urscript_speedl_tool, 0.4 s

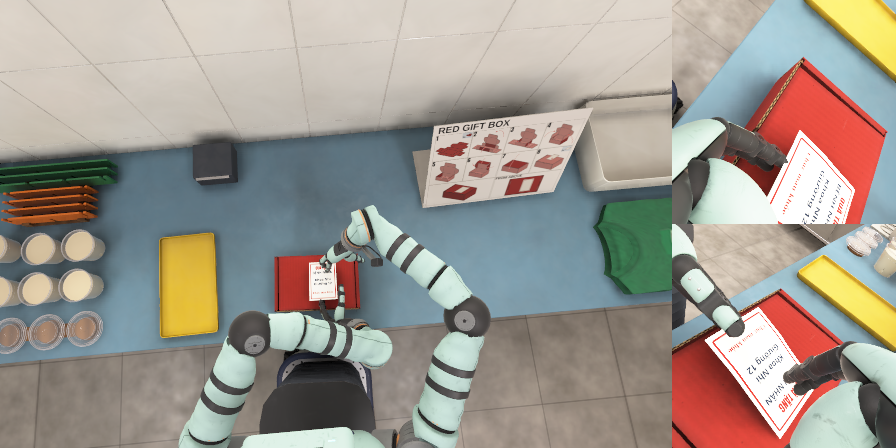R 17 1048 118, 23 95 -22, -96 18 -21, 81, tips 13 -10 103, 18 89 104, 3 90 106. L -19 1049 35, -22 31 92, 56 -74 38, 81, tips 12 10 103, 17 -79 106, 3 -89 105. Base. Camera 1990, 0 98 21, 100 0 0

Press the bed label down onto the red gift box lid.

speedl(in_tool([0.000, 0.000, 0.000, 0.00, 0.00, 0.00]), a=5) # right
rq_move(0) # right
set_thumb([0.000, 0.000, 0.000]) # right
set_index([0.000, 0.000, 0.000]) # right
set_middle([0.000, 0.000, 0.000]) # right
speedl(in_tool([0.000, 0.000, 0.000, 0.00, 0.00, 0.00]), a=5) # left
rq_move(0) # left
set_thumb([0.000, 0.000, 0.000]) # left
set_index([0.000, 0.000, 0.000]) # left
set_middle([0.000, 0.000, 0.000]) # left
set_base([0.000, 0.000, 0.000])
